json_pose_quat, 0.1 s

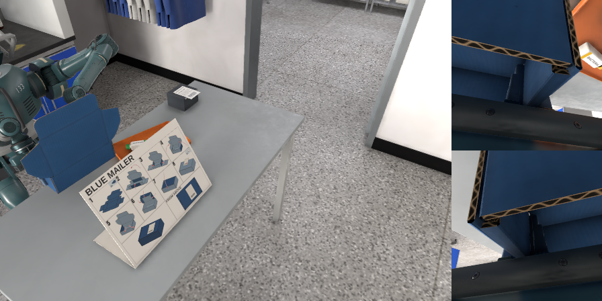R 516 -109 137, 48 0 -88, 1 100 0, 9. L 513 126 136, 46 0 -89, 0 100 0, 9. Base. Camera 1485 -374 964, -46 60 -66, 79 61 0
{"right": {"position": [0.516, -0.109, 0.137], "rotation": [0.250, 0.003, 0.968, 0.000], "gripper": 0.009}, "left": {"position": [0.513, 0.126, 0.136], "rotation": [0.238, -0.001, 0.971, 0.000], "gripper": 0.009}, "base": [0.000, 0.000, 0.000]}

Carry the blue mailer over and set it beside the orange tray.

{"right": {"position": [0.516, -0.109, 0.138], "rotation": [0.250, 0.004, 0.968, -0.001], "gripper": 0.008}, "left": {"position": [0.514, 0.126, 0.136], "rotation": [0.238, -0.002, 0.971, 0.002], "gripper": 0.008}, "base": [0.001, -0.005, -0.001]}
